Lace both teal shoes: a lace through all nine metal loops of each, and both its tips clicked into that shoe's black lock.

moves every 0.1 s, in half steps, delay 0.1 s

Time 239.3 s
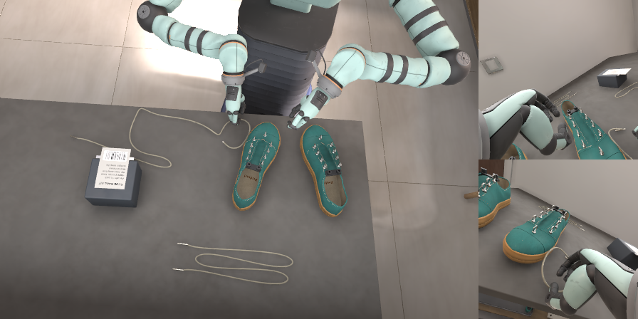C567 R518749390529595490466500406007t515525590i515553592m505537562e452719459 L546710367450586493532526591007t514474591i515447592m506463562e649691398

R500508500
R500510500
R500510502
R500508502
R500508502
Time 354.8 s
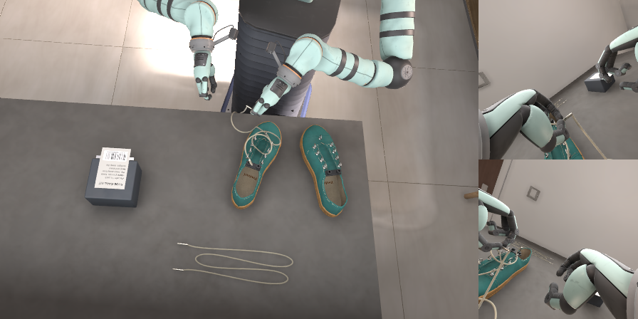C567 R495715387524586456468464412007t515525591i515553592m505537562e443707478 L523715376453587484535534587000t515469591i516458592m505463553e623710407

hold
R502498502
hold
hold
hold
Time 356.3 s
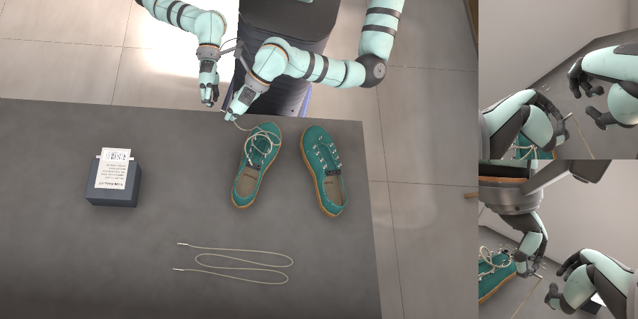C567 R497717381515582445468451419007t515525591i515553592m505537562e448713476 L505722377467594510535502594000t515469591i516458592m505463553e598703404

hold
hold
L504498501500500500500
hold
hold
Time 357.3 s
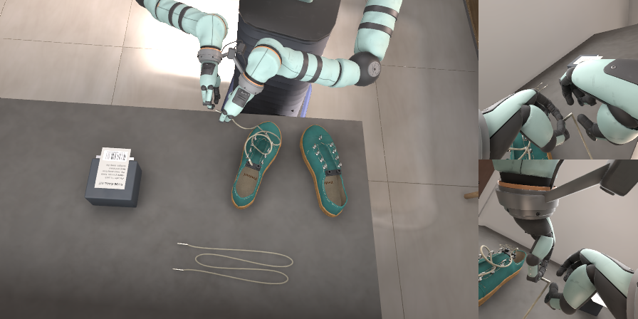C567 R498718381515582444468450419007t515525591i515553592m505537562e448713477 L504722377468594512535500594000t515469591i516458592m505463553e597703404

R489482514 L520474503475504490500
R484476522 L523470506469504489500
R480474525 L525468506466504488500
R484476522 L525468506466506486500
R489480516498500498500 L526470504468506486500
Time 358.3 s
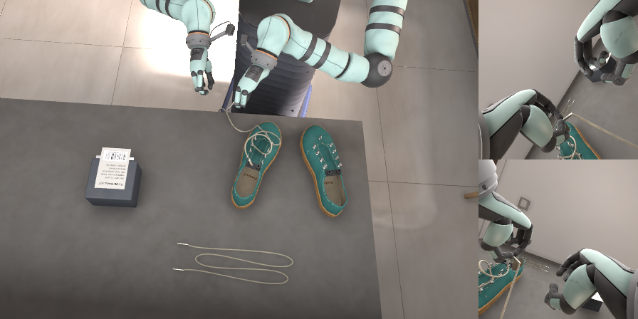C567 R495709387534577446464458417007t515525591i515553592m505537562e442709484 L516709377488590458547542578000t515469591i516458592m505463553e604698400

R523486496504490466500e497494495 L528484505468504486500
R532486493507492469500 L526486502468504486500t502492496i502509493
R540486489509492469500 L522486504471504489500
R552488482513494474500 L516490503483502493500
R561492478517496481500
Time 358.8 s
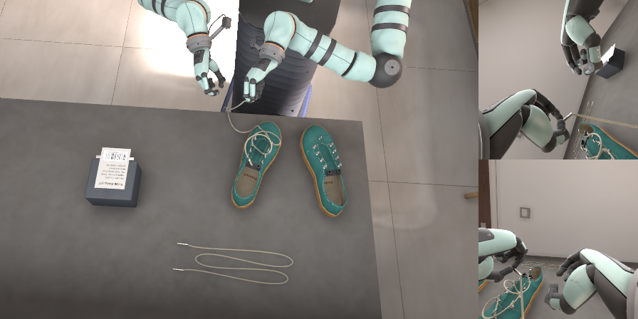C567 R504706385561565454460476412007t515525591i515553592m505537562e444709478 L523705377496576435555556562000t515469591i516458592m505463552e609697399

R554494479518498487500
R543496485514500492500
R525496494507500497500
R508496499
R502496502500500500500
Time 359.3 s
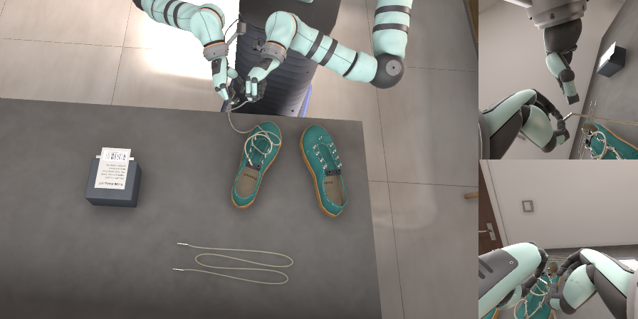C567 R515705380567564463459490409007t515525591i515553592m505537562e449709469 L523705377496575434556556561000t515469591i516458592m505463552e609697399

hold
hold
hold
hold
hold
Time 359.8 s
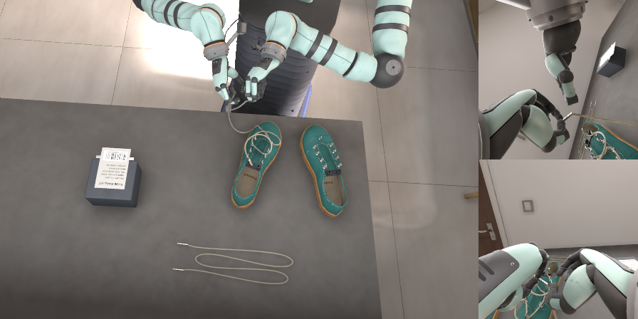C567 R515705380567564463459490409007t515525591i515553592m505537562e449709469 L523705377496575434556556561000t515469591i516458592m505463552e609697399

hold
hold
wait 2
R513502496500498502500
R524506492
R526508490498498502500
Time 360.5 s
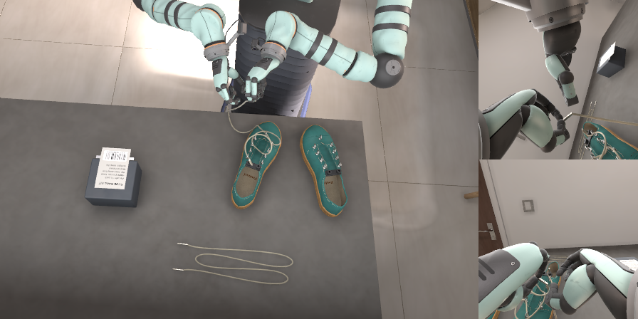C567 R517706380567565463460490409007t515525591i515553592m505537562e451710467 L523705377496575434556556561000t515469591i516458592m505463552e609697399

R521510493t500503500i500497500
R511504498502498500500t500505500i500495500
R504498501
R502498502502500498500i501495500
R502498502t500502500i501495500
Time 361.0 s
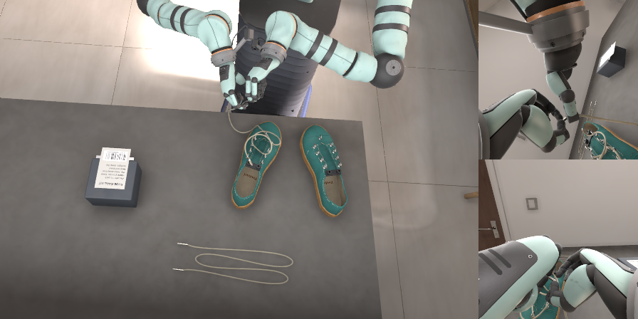C567 R520708378567565465461490408001t515529591i515549592m505537562e453711466 L523705377496575434556556561000t515469591i516458592m505463552e609697399

Rt500503500i501495500
Rt500499499i500497499
Rt500502498i500497498m500500499
Rt501506497i501495497m500500497 Lt501493497i502509492
hold
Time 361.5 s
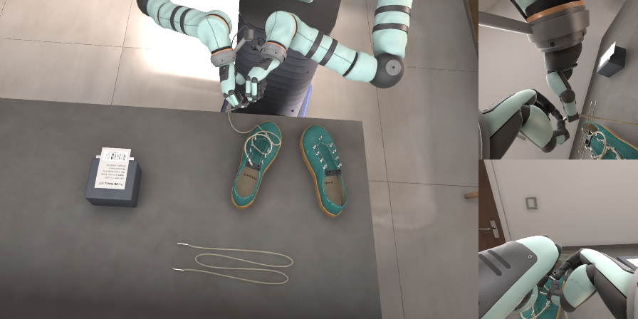C567 R520708378568565465461491408000t515530590i516544591m505537562e453711466 L523705377496575434556556561000t515469591i516458592m505463552e609697399

Rt500504499i500497499m500500497
Rt500504498m500500497
Rt500505498i500495498
Rt500506497i501495497m500500497
hold
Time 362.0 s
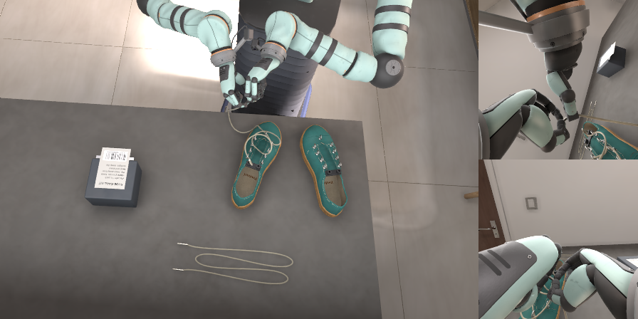C567 R520708378568565465461491408000t515531590i516543592m505537557e453711466 L523705377496575434556556561000t515469591i516458592m505463552e609697399

Rt501505498i501496498m500500498
Rt500504498i500497498m500500498
Rt500503499m500500499
Ri500498499m500500501
hold
Rm500500502
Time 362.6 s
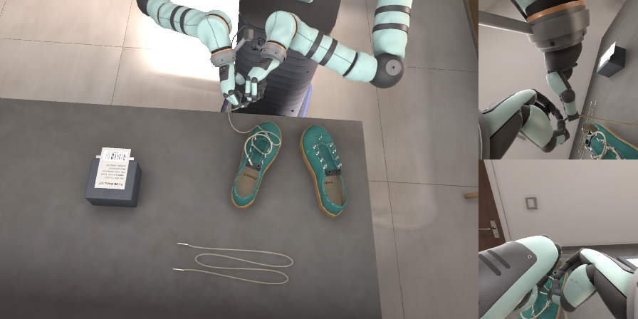C567 R520708378568565465461491408000t515531591i516543592m505537556e452711466 L523705377496575434556556561000t515469591i516458592m505463552e609697399

hold
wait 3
R504498501
hold
hold
R502496500 L500496502502500500500t501494498i501508494
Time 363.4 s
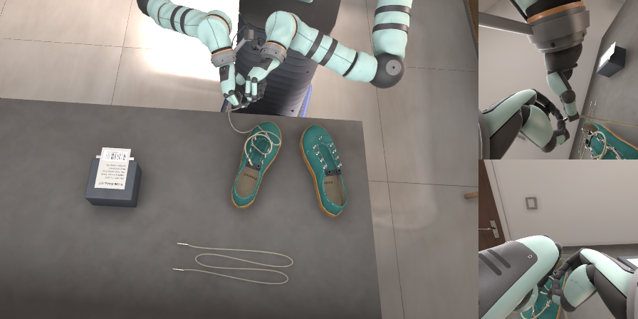C567 R520708378568565465461491408000t515531591i516543592m505537556e453711466 L523705377496575434556556561000t515469591i516458592m505463552e609697399

Ri501497498 L500496502502498498500t500498500i500503498
Rt501504498 Lt500501500i500499500
L504496503
Rt500503499i500498499 L509486506502500500500t500502499i500498500
L517476509504500503500t500503500i500497501e509494497
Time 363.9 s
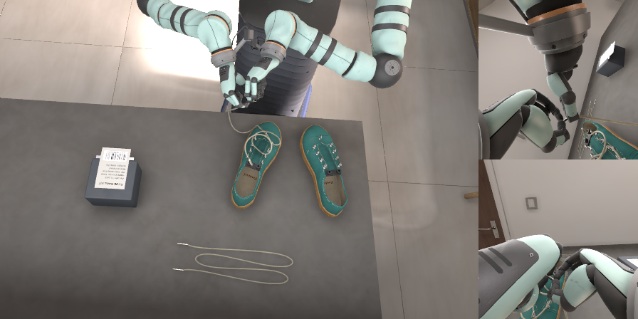C567 R520708378568565465461491408000t515531591i516543592m505537556e453711466 L524704377497577436556554563000t515470591i516456592m505463552e608697399

L518486503513498506500t500506500i499491500m500501503e514498498
R502500502500500502500 L517504495525494510500t500506501i499491500m500501506e516506503
R496512497497500506500 L514514488530494513500t500503500i499494499m500501507
R487528492494500511500 L513518486530494513500t500500499m500500505
R480550484491502519500 L511520486530494513500t500499499m500500504
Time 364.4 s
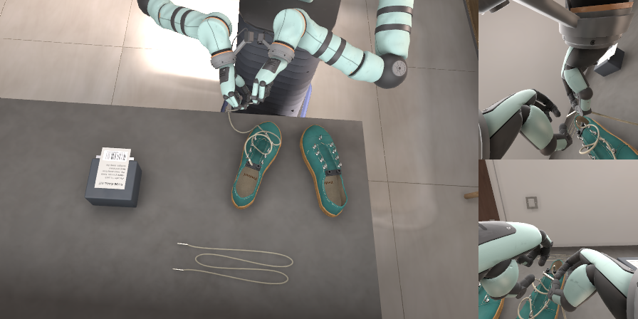C567 R519712377565567464462487409000t514532591i516543592m505537556e453711467 L528706376492588454548544576007t515475591i515447592m505464559e613699399

R475566480488502524500e506518515 L511522486530494513500
R477572480485502528500e510520514 L511524486528492513500
R485572479485504530500t501504498i501496498e520528512 L509526485529492511500
R507564481485504528500e538534502 L509530485531492509500
R527554482485502526500m500500499e548536494 L509532483531490507500
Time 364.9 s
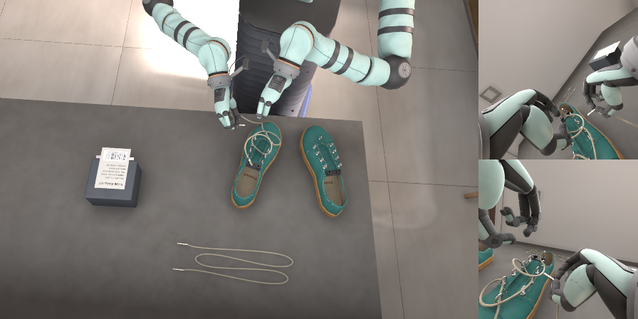C567 R514730371547575454465468412000t514532591i516543592m505537556e455716470 L529713372484596477539527588007t515475590i515447592m505464562e616701401

R535536488488502520500t501505497i501495497m500500498e546528492 L507538483530488505500
R532522493494502513500e538520492 L503544482530488503500
R518510499497502508500t500505498m500501498e521510493 L503546480530488501500
R506500501t500503498i499497498m500500499 L503546482530488501500
Rm500500501 L501540484526490500500
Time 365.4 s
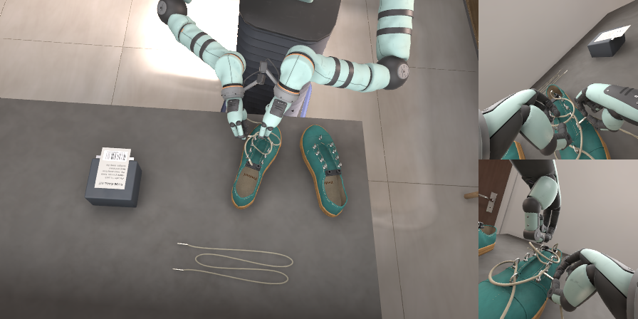C567 R520738368536577448469457415000t515532591i517543592m505538554e465723469 L530727367482598507527498596007t515475590i515447592m505464562e615704402

Rm500499502 L500532488520492501500
Rm500500502 L503516494512496502500
L502502500
hold
hold
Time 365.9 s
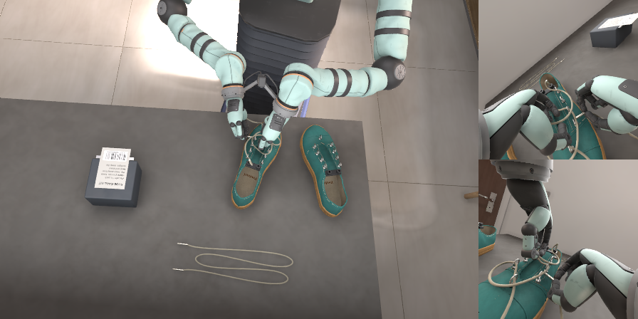C567 R520738368536577448469457415000t515531591i516543592m505537556e465723469 L530732365480597517524488596007t515475590i515447592m505464562e614704403

hold
hold
R500498502
hold
hold
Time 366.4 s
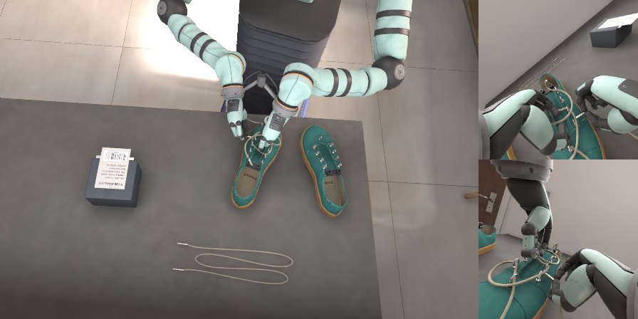C567 R520738368536577448469458415000t515531591i516543592m505537556e465723469 L530732366481597517524488596007t515475590i515447592m505464562e614705403

R500496502
hold
hold
hold
hold
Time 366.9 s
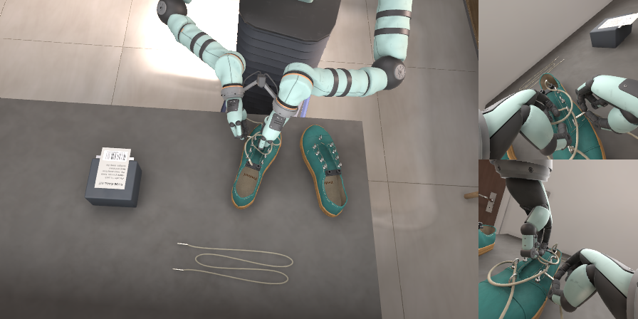C567 R520738368536577448469458415000t515531591i516543592m505537556e465723469 L530732366481597517524488596007t515475590i515447592m505464562e614705403

hold
hold
hold
hold
hold
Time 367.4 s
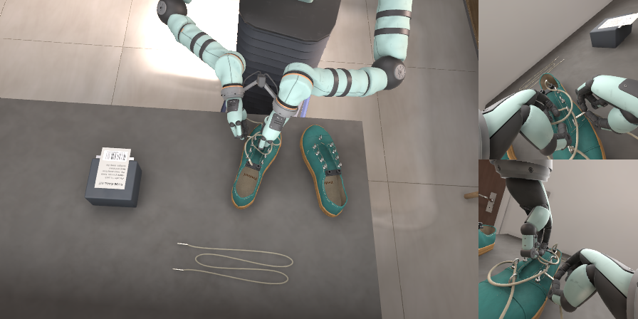C567 R520738368536577448469458415000t515531591i516543592m505537556e465723469 L530732366481597517524488596007t515475590i515447592m505464562e614705403

hold
hold
hold
hold
hold
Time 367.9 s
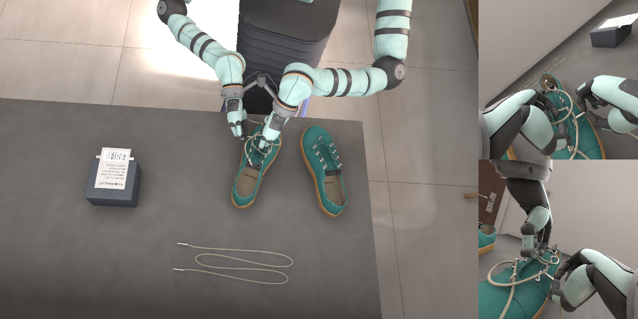C567 R520738368536577448469458415000t515531591i516543592m505537556e465723469 L530732366481597517524488596007t515475590i515447592m505464562e614705403

hold
hold
hold
hold
hold
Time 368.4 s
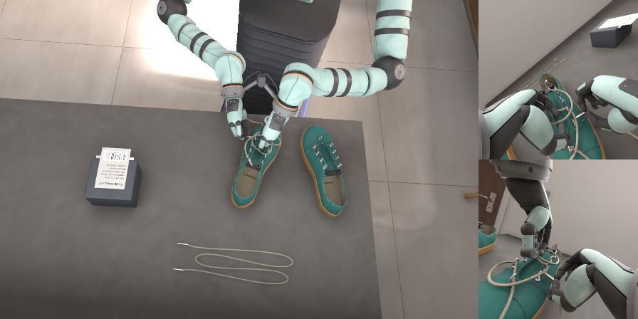C567 R520738368536577448469458415000t515531591i516543592m505537556e465723469 L530732366481597517524488596007t515475590i515447592m505464562e614705403

hold
hold
hold
hold
hold
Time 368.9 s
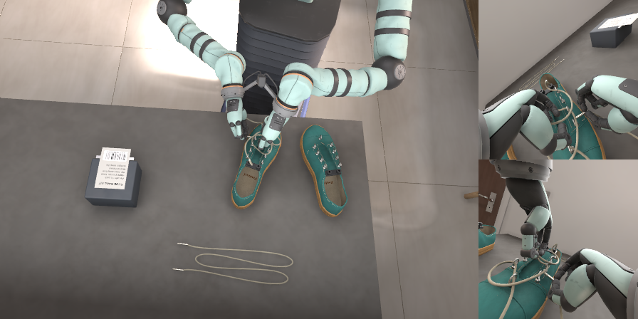C567 R520738368536577448469458415000t515531591i516543592m505537556e465723469 L530732366481597517524488596007t515475590i515447592m505464562e614705403

hold
hold
hold
R500498502
R499504506
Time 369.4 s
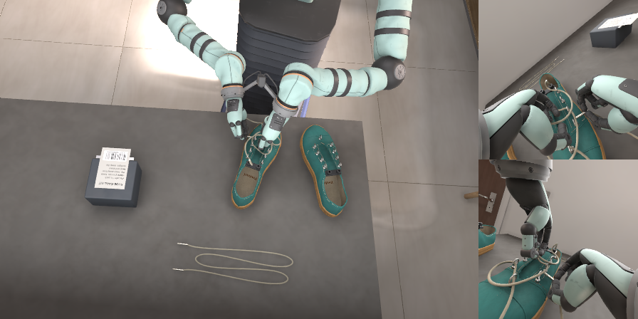C567 R520738368536577448469458415000t515531591i516543592m505537556e465723469 L530732366481597517524488596007t515475590i515447592m505464562e614705403

R498508510
hold
R501498504
R508496501
R514494498
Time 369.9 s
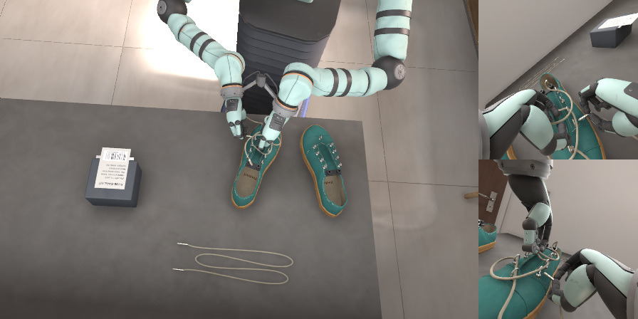C567 R520739369536577448469457415000t515531591i516543592m505537556e465724470 L530732366481597517524488596007t515475590i515447592m505464562e614705403

R517494497
R517492497
R517490497
R515492496
R508494499
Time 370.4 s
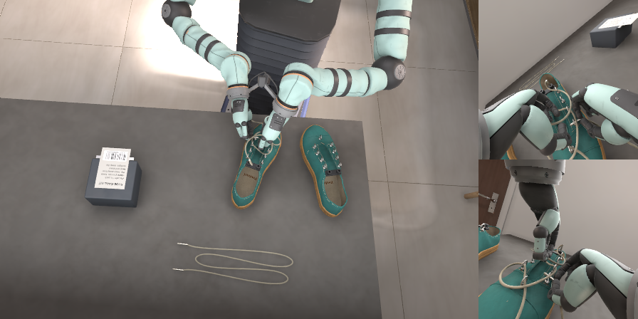C567 R524738368536577448469458415000t515531591i516543592m505537556e468724468 L530732366481597517524488596007t515475590i515447592m505464562e614705403

hold
hold
hold
hold
hold
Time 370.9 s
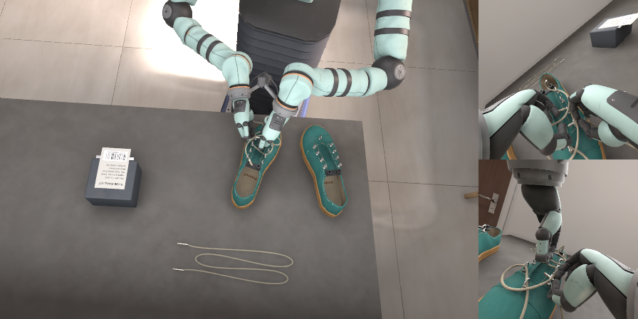C567 R524738367536577448469458415000t515531591i516543592m505537556e469725467 L530732366481597517524488596007t515475590i515447592m505464562e614705403

hold
hold
hold
hold
hold
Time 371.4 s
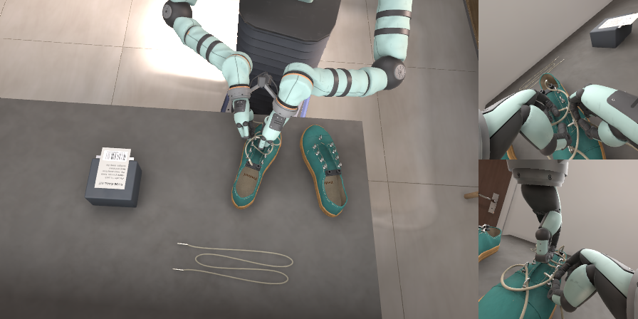C567 R524738368536577448469458415000t515531591i516543592m505537556e469725468 L530732366481597517524488596007t515475590i515447592m505464562e614705403

hold
hold
hold
hold
hold
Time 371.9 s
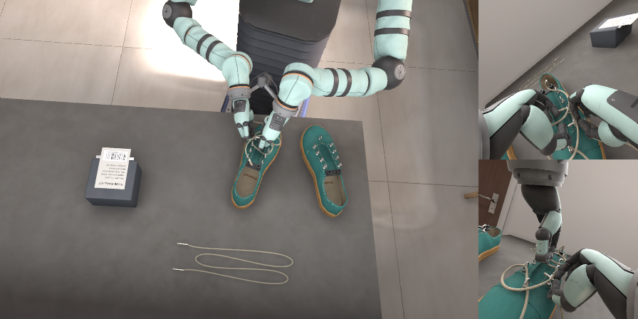C567 R524738367536577448469458415000t515531591i516543592m505537556e469725468 L530732366481597517524488596007t515475590i515447592m505464562e614705403

hold
hold
hold
hold
hold
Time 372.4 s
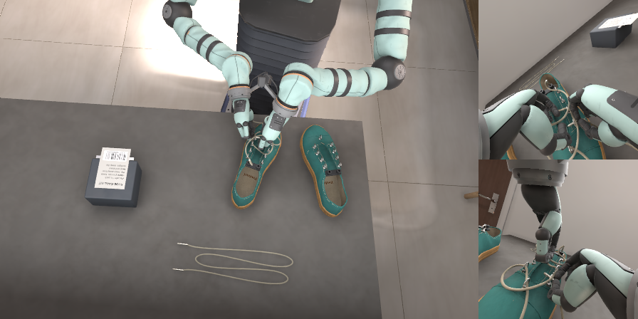C567 R524738367536577448469458415000t515531591i516543592m505537556e469725468 L530732366481597517524488596007t515475590i515447592m505464562e614705403

hold
hold
hold
hold
hold
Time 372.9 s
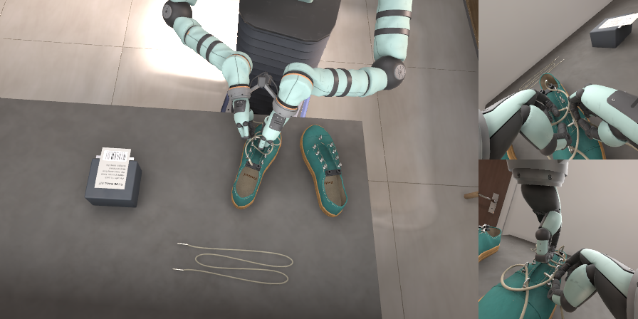C567 R524738367536577448469458415000t515531591i516543592m505537556e469725468 L530732366481597517524488596007t515475590i515447592m505464562e614705403

hold
hold
hold
hold
hold
